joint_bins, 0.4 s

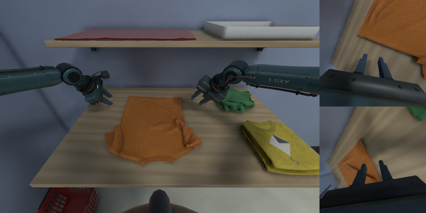R joints 106 46 -111 93 -87 47 -106, 593 -179 873, 46 32 -83, -32 -82 -48, 36. L joints 106 50 -114 89 97 -45 -45, 609 243 864, 49 -28 -83, -87 -20 -45, 32. Torso joints 265. Base. Head 0 38. Camera 116 0 1205, 79 0 -62, 0 -100 0

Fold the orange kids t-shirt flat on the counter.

143 128 126 153 133 163 132 93 148 136 119 155 134 90 163 74 128 128 128 128 128 128
